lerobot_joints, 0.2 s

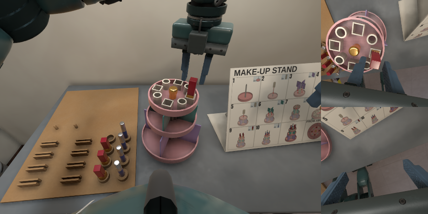R joints 137 80 -102 121 -64 115 -125, 302 -351 319, -1 -1 -100, -16 -99 1, 110. L joints 115 -1 -91 74 -65 95 -126, 419 -83 298, -1 -1 -100, -37 -93 1, 34. Torso joints 318. Base. Camera 111 0 498, 71 0 -70, 0 -100 0
{"right_j1.pos": 137.2, "right_j2.pos": 79.6, "right_j3.pos": -102.1, "right_j4.pos": 120.9, "right_j5.pos": -63.8, "right_j6.pos": 115.3, "right_j7.pos": -124.9, "right_grip.pos": 100, "left_j1.pos": 114.5, "left_j2.pos": -1.0, "left_j3.pos": -90.9, "left_j4.pos": 74.2, "left_j5.pos": -65.5, "left_j6.pos": 95.1, "left_j7.pos": -125.8, "left_grip.pos": 31, "t1.pos": 317.5, "forward.pos": 0.0, "left.pos": 0.0, "turn_left.pos": 0.0}

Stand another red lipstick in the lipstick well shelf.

{"right_j1.pos": 137.2, "right_j2.pos": 79.5, "right_j3.pos": -102.1, "right_j4.pos": 120.8, "right_j5.pos": -63.7, "right_j6.pos": 115.3, "right_j7.pos": -124.8, "right_grip.pos": 100, "left_j1.pos": 117.8, "left_j2.pos": 0.9, "left_j3.pos": -89.8, "left_j4.pos": 74.0, "left_j5.pos": -62.8, "left_j6.pos": 97.7, "left_j7.pos": -125.4, "left_grip.pos": 31, "t1.pos": 317.2, "forward.pos": 0.1, "left.pos": -0.1, "turn_left.pos": 0.0}
